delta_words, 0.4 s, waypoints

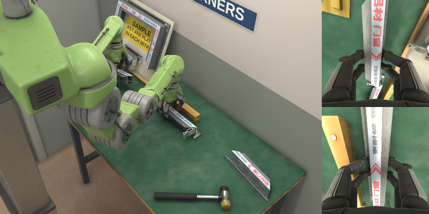R 41 1093 1149, 0 100 0, -77 0 -64, 14, tips 18 -14 146, 18 16 146, -18 16 146, -18 -14 146. L -194 1035 1348, 0 100 0, 62 0 78, 14, tips 19 15 146, 18 -15 146, -18 -16 146, -18 15 146. Base. Camera 1119, 0 68 73, 100 0 0

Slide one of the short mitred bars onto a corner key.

R right 0 tipaway 0 close 3t500499500i500500500m500500500r500500500 L right 0 tipaway 0 close 14t500475486i500537478m500535480r500463478 B500500500
